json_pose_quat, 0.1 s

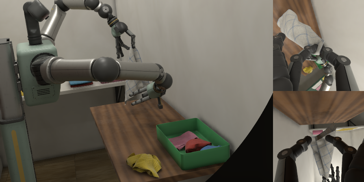R 559 -164 140, 0 85 -53, -100 1 0, 30, tips 0 -25 145, 23 103 129, 0 23 147, -23 102 129. L 544 47 367, 46 -30 -84, 75 -38 54, 0, tips 0 7 145, 23 -78 145, 0 -7 149, -23 -88 141. Base. Camera -3 -1859 686, 27 92 -27, 95 -30 -9
{"right": {"position": [0.559, -0.164, 0.140], "rotation": [0.342, -0.616, 0.621, 0.343], "gripper": 0.030, "thumb": [0.000, -0.025, 0.145], "index": [0.023, 0.103, 0.129], "middle": [0.000, 0.023, 0.147], "ring": [-0.023, 0.102, 0.129]}, "left": {"position": [0.544, 0.047, 0.367], "rotation": [0.257, 0.822, 0.493, 0.124], "gripper": 0.000, "thumb": [0.000, 0.007, 0.145], "index": [0.023, -0.078, 0.145], "middle": [0.000, -0.007, 0.149], "ring": [-0.023, -0.088, 0.141]}, "base": [0.000, 0.000, 0.000]}

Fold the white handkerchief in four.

{"right": {"position": [0.559, -0.164, 0.139], "index": [0.023, 0.102, 0.130], "middle": [0.000, 0.024, 0.147], "ring": [-0.023, 0.103, 0.129]}, "left": {"thumb": [0.000, -0.002, 0.141], "middle": [0.000, 0.011, 0.140], "ring": [-0.023, -0.089, 0.140]}}
